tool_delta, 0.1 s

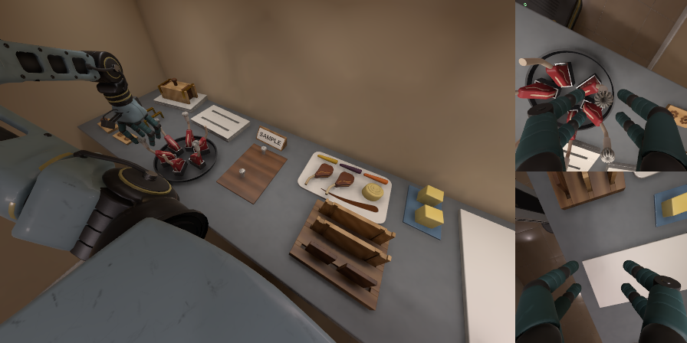R 441 310 -20, 0 100 0, 76 0 65, 59, tips 19 -38 131, 19 38 131, -19 37 131, -19 -37 131. L -380 390 455, 0 100 0, -99 0 17, 43, tips 19 30 131, 19 -30 131, -19 -30 131, -19 29 131. Base. Head 41 52. Camera 529, 0 79 62, 100 0 0

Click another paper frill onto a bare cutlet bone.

R500500500500500500501t500500500i500500500m500501500r500499500 L500498466t500500500i500499500m500501500r500500500 B500500500 E500500
